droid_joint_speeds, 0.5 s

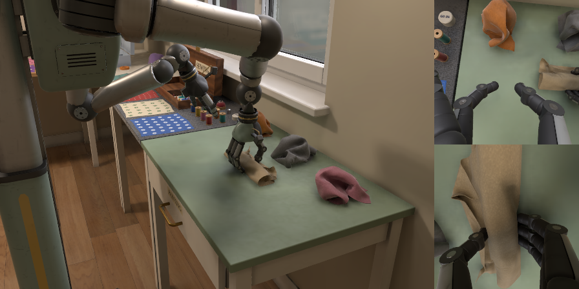R joints 78 5 -110 73 -66 -5 -21, 515 3 778, -1 1 -100, -100 0 1, 45, tips 0 -38 145, 23 25 147, 0 25 147, -23 26 147. L joints -5 12 -16 128 37 -91 72, 495 230 891, 50 0 -87, 0 -100 0, 26, tips 0 23 145, 23 -103 129, 0 -21 147, -23 -102 129. Torso joints 773. Base. Camera -33 -996 1327, 38 84 -39, 91 -41 -1

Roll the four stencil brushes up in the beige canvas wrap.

[0.01, 0.00, 0.01, 0.01, -0.01, 0.00, 0.01, 0.76, 0.000, 0.000, 0.000, 0.000, 0.000, 0.000, 0.000, 0.000, 0.000, 0.000, 0.000, 0.000, 0.00, 0.00, 0.00, 0.00, 0.00, 0.00, 0.00, 0.79, 0.000, 0.000, 0.000, 0.000, 0.000, 0.000, 0.000, 0.000, 0.000, 0.000, 0.000, 0.000, 0.000, 0.000, 0.000, 0.000]
